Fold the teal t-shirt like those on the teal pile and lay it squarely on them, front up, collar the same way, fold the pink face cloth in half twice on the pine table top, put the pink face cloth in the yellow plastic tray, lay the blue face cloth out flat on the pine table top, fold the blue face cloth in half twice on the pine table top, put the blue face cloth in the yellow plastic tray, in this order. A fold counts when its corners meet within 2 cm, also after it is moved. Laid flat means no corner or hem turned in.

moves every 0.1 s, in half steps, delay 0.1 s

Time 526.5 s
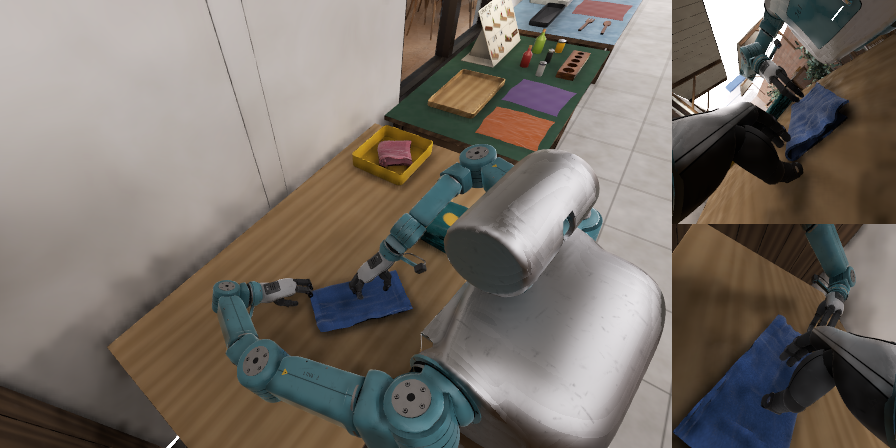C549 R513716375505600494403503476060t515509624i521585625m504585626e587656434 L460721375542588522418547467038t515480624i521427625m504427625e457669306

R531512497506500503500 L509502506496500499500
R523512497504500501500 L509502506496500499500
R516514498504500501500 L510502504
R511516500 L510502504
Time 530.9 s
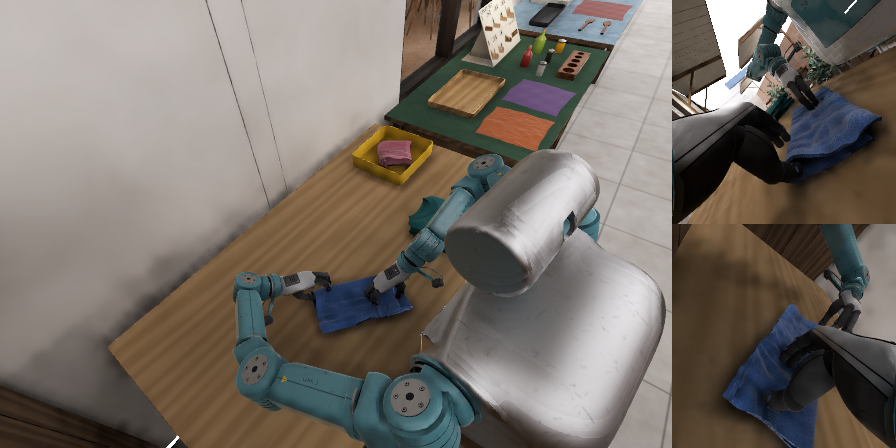C549 R521726375500600500403500477055t515512624i521582625m504582625e594664434 L473720379543588519419547465038t515480624i521427625m504427625e456671303

Rt500496500i500504500 L501502501
L503500503
Rm500502501
Rm500501501
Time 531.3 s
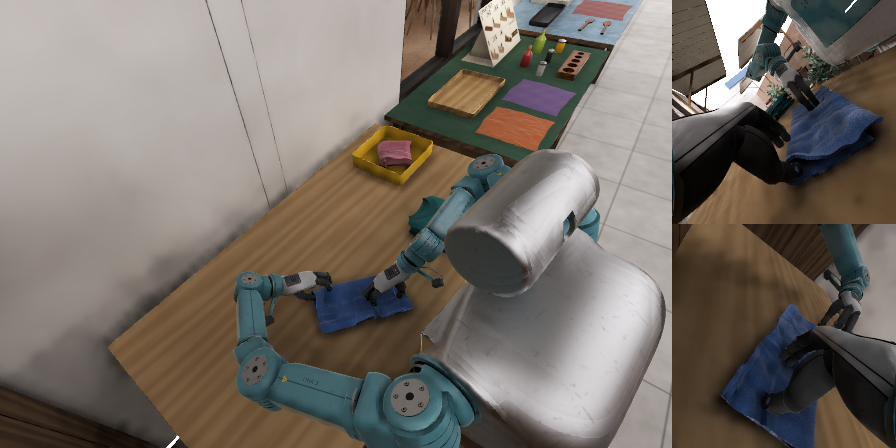C549 R521726375500600500403500477061t515509624i521585625m504585625e594664434 L473721379543588519419547465038t515480624i521427625m504427625e456671303

Rt500499500
hold
Rt500498500i500502499m500502500 Lt500498500i500502500m500502500
L499502499t500495500i500505500m500504500
Ri500502500 Lm500504500
Rt500498500 Lt500496500i500505500m500504500
Lt500496500i500505500m500504500
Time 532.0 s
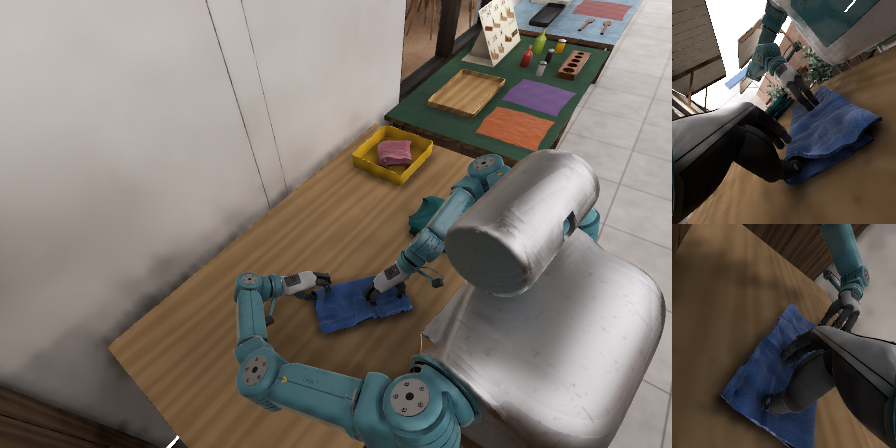C549 R521726375500600500403500477063t515508624i521586625m504586625e594664434 L473721379543588519419547465029t515475624i521432625m504431625e456671303

Lt500496500i500505500m500504500
Lt500496500i500505500m500504500
Lt500496500i500505500m500505500
Lt500496500i500505500m500504500
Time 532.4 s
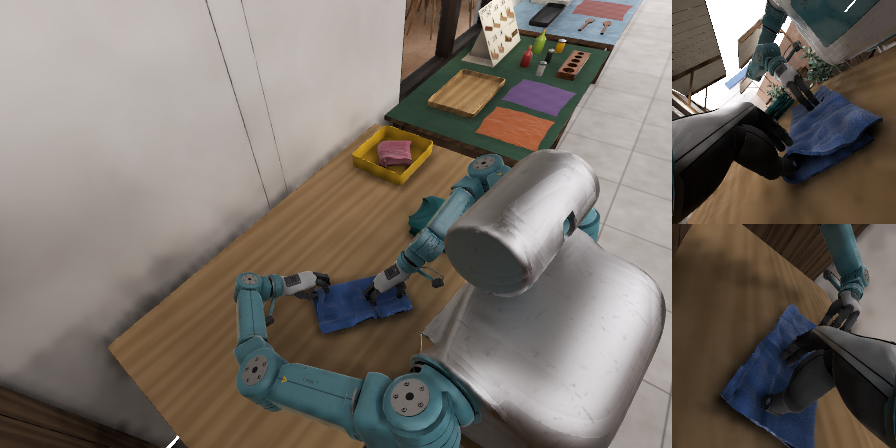C549 R521726375500600500403500477063t515508624i521586625m504586625e594664434 L473721379543588519419547465020t515471624i521438625m504436625e456671303

Ri500501500 Lt500496500i500505500m500505500
Rm499501501 Lt500496500i500505500m500505500
Ri500500501 Lt500496500i500505500m500505500
Lt499496500i500506500m500505500
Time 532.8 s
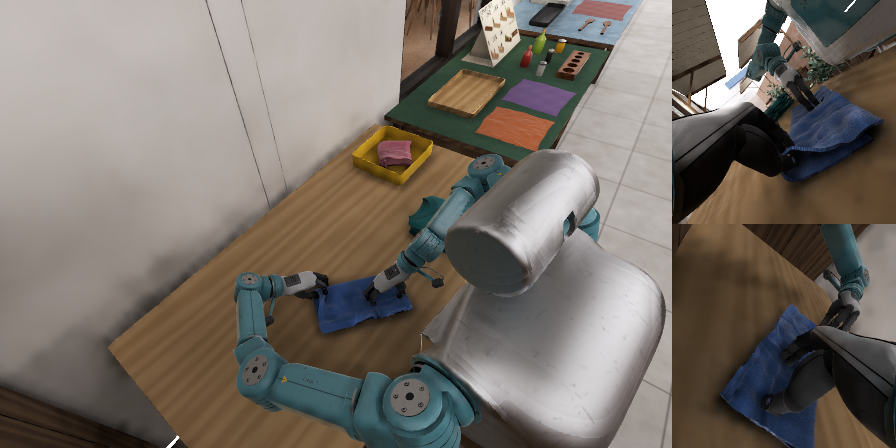C549 R521726375500600500403500477063t515508624i521586625m504586625e594664434 L473721379543588519419547465009t516467624i521444626m504442625e456671303

Rt500498500 Lt499495500i500506500m500505500
Lt500495500i500506499m500505500
Ri500501499 Lt500495500i500506499m500505500
Rm500502500 Lt500493499m500506499
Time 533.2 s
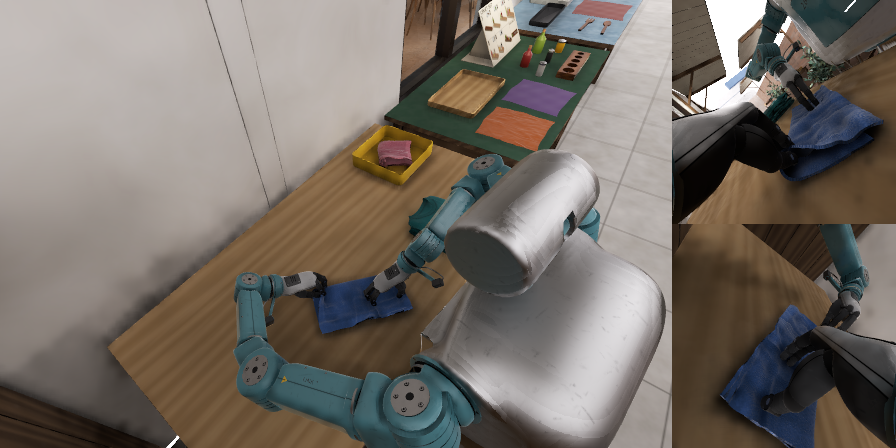C549 R521726375500600500403500477062t515508624i521585626m504585626e594664434 L473721379543588519419547465002t515464625i521449626m504447626e456671303

Lt500497499m500507499
Lt500490497i500505498m500503498
Ri501500500 Lt501485496i499508497m500504498
Lt501481494i499509496m501504497
Rm501502500 L497500500
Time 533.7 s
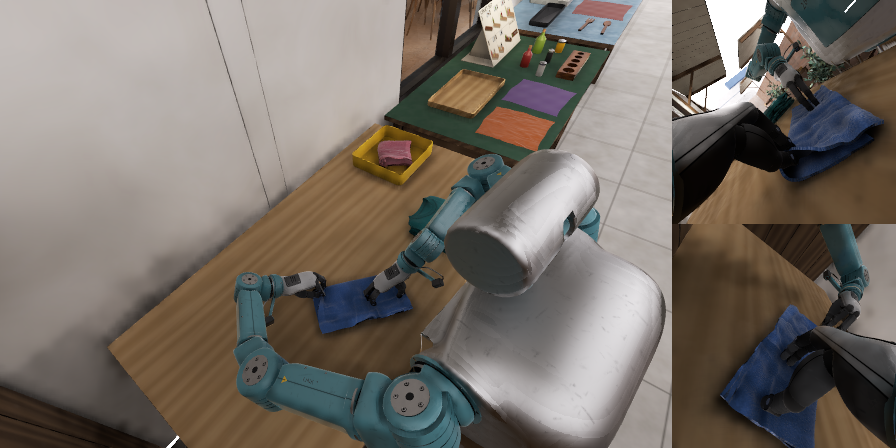C549 R521726375500600500403500477063t515508624i521586625m504586626e594664434 L473721379543588519419547465000t515464626i521451625m504450626e456671303

L496500499i499510496
L496500499
L496500499m500504498
Rm500501500 L494502497
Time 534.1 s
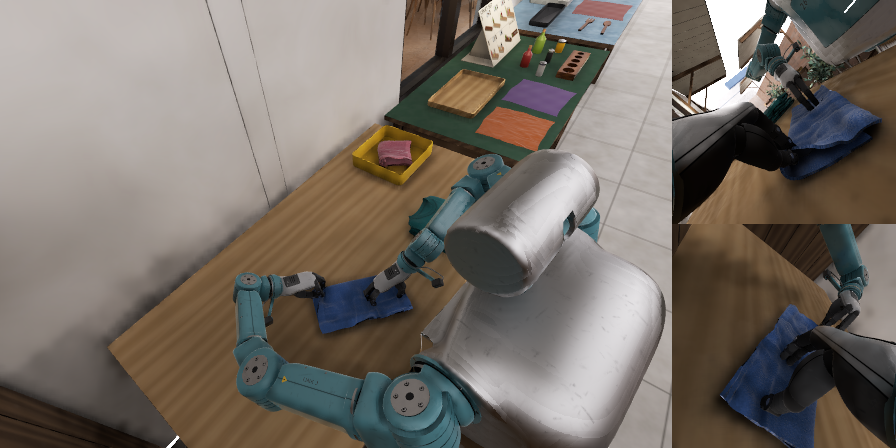C549 R521726375500600500403500477063t515508624i522586625m505586625e594664434 L472721379543588519419547465000t516464626i523452625m505450625e456671303

hold
Rt500498501i499500501 L497502497
L496500499
L494502497
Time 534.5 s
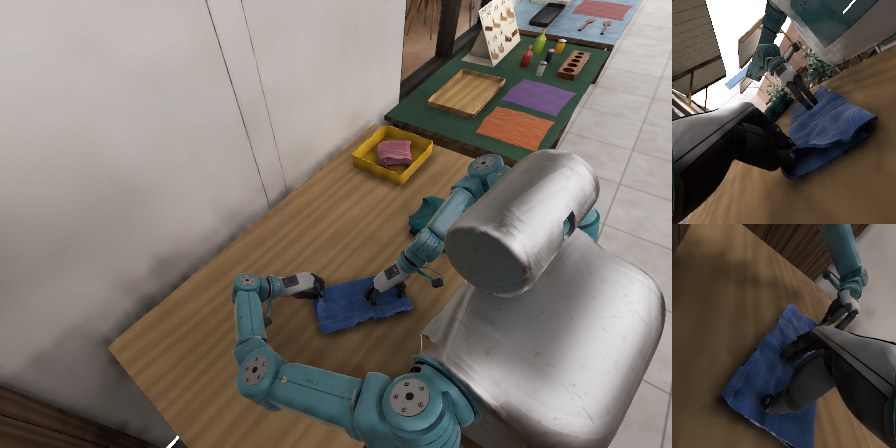C549 R521726375500600500403500477063t515508625i521585626m504586625e594664434 L471721378543588519419547465000t516464626i523452625m504450625e456671303

Rt500497500i500501500 L494502497
Rt500503499i500498499m500498500 L494502497
Rt500508499i500495499m500497500 L496502499
Rt501510499i500494499m500496499
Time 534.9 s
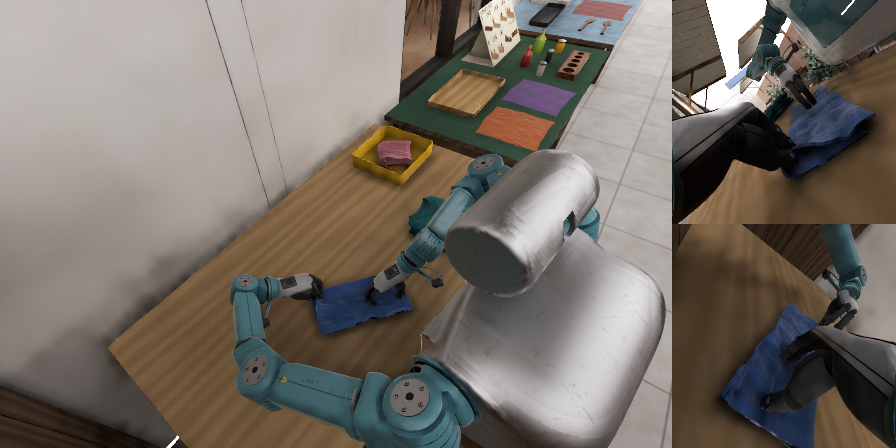C549 R521726375500600500403500477061t515509625i521585625m504585625e594664434 L470721378543588519419547465000t516464626i523452625m504450625e456671303

Ri500493500m500495500
Rt500505500m500495500
Rt500502500m500495500
Rm500496500
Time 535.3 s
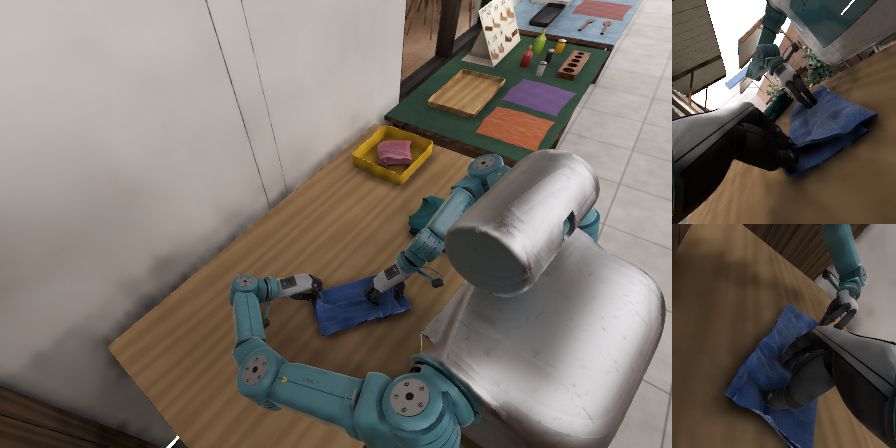C549 R521726375500600500403500477047t515516624i521578625m504579625e594664434 L470722378543588519419547465000t516464626i523452625m504450625e456671303

Ri500498500
hold
Rt499500500m500498500
hold
L499500504
L497500509
L497498511
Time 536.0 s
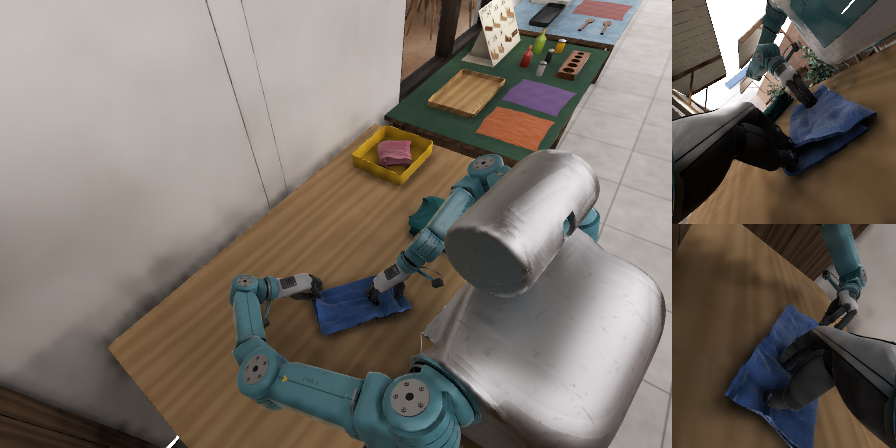C549 R521726375500600500403500477046t515516624i521577625m504577625e594664434 L470722378543588519419547465000t516464626i523452625m504450625e457671303

L497500511
L499500513
L499500513
L497500511
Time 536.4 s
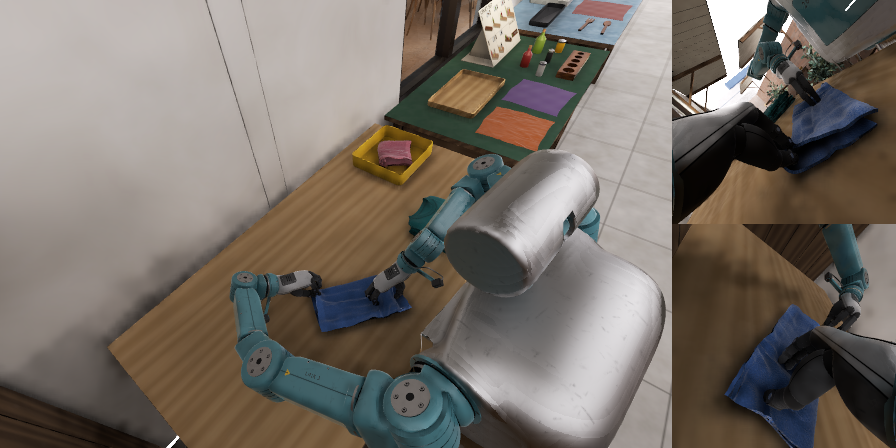C549 R521726375500600500403500477046t515516624i521577625m504577625e594664434 L470721381543588519419547465000t516464626i523452625m504450625e458671307

L497500511
L497500511
L497500511
L499500513
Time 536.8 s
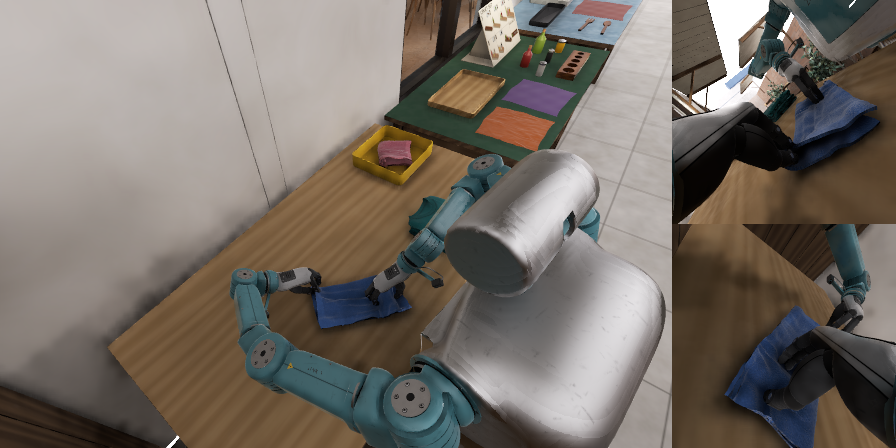C549 R521726375500600500403500477046t515516624i521577625m504577625e594664434 L469721383543588519419547465000t516464626i523452625m504450625e459671310

L497500511
L499498507
hold
hold
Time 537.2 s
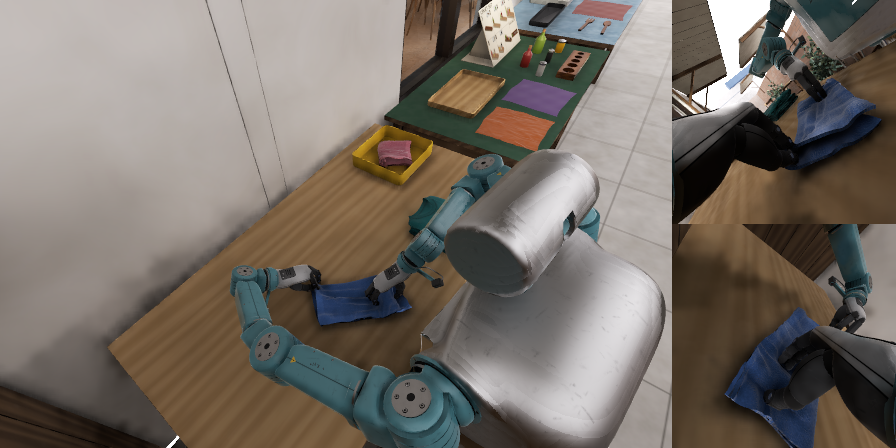C549 R521726375500600500403500477046t515516624i521577625m504577625e594664434 L469721385543588519419547465000t516464626i523452625m504450625e461670314

hold
L500504503
L499506504
L499508504
L500506503
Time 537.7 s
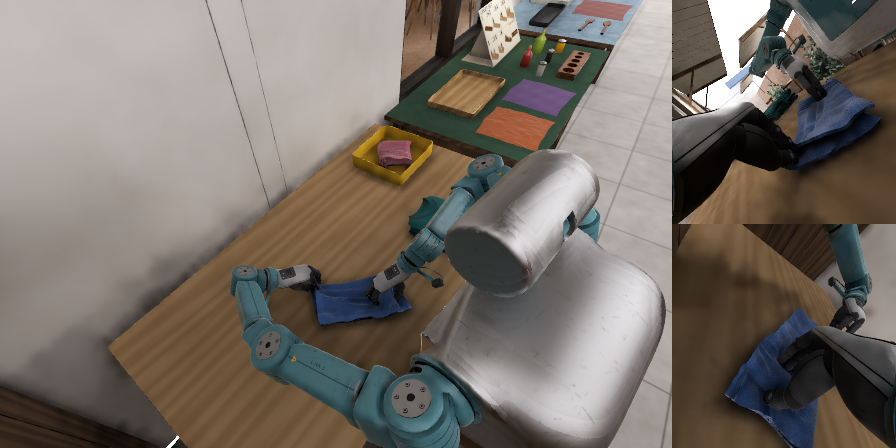C549 R521726375500600500403500477046t515516624i521577625m504577625e594664434 L469722385543588519419547465000t516464626i523452625m504450625e461670315

L500506503
L499506504
L500506506
L500506503
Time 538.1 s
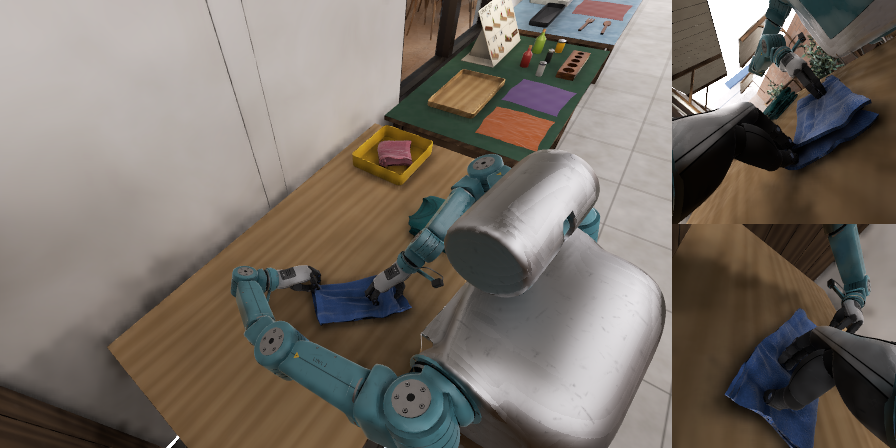C549 R521726375500600500403500477046t515516624i521577625m504577625e594664434 L469723386543588519419547465000t516464626i523452625m504450625e463670317

hold
hold
hold
L501502501t500485495i498506497m500502498
L503502503t500496498i499496501m500493500
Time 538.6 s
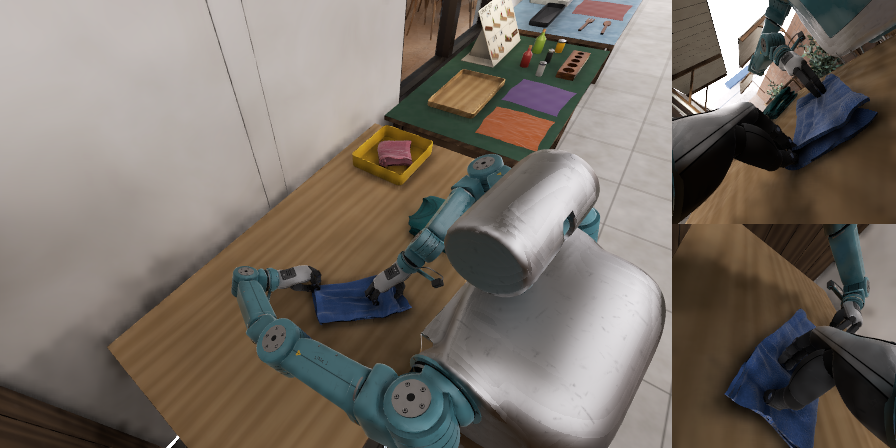C549 R521726375500600500403500477046t515516624i521577625m504577625e594664434 L469724386543588519419547465000t516464626i523452625m504450625e464671318

Lt499508499i499483502m500483501
L503500503t500512499i499478501m500485501
L503498503t500514499i499480499m500487500
L503498503i499490499m500493500
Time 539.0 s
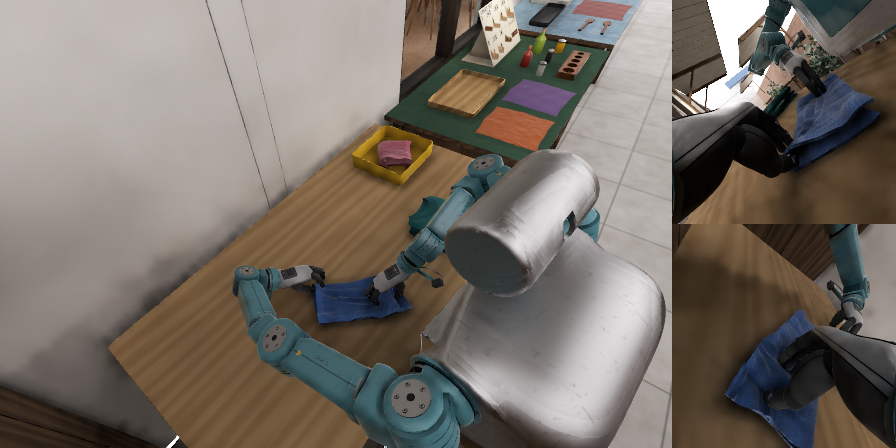C549 R521726375500600500403500477046t515516624i521577625m504577625e594664434 L470724387543588519419547465020t515470624i522436626m504436626e464671318

L501498501t500508500m500496500
L503498500
L504496501t499505501i500501500
hold
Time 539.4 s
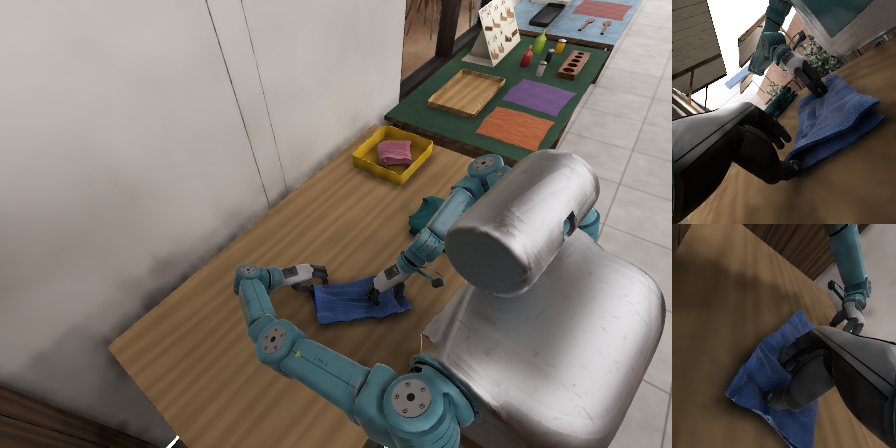C549 R521726375500600500403500477046t515516624i521577625m504577625e594664434 L470723387543588519419547465033t515477624i521430626m504430626e463671317

L501498501
L501498501
L500498500t500501500
L496498499t499500500
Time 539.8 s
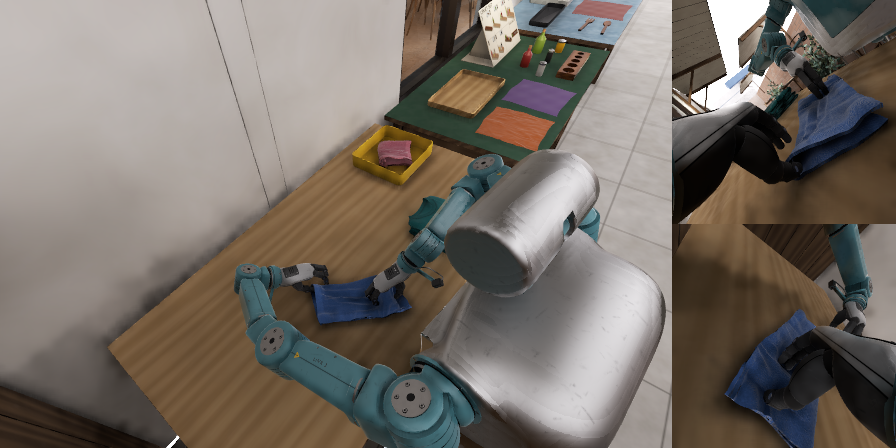C549 R521726375500600500403500477046t515516624i521577625m504577625e594664434 L471723387543588519419547465034t515479624i521430626m504430626e463671317

L490500496t500499500
L486500495
L486500495t500498500
L487500493
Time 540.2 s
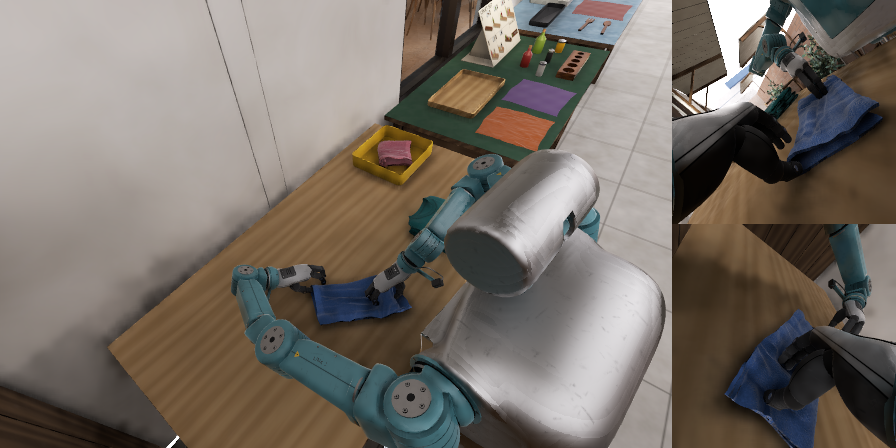C549 R521726375500600500403500477046t515516624i521577625m504577625e594664434 L468723386543588519419547465033t515478624i521430626m504430626e463670317

L487500493
L486498492t500499500
L489498492
L489498492
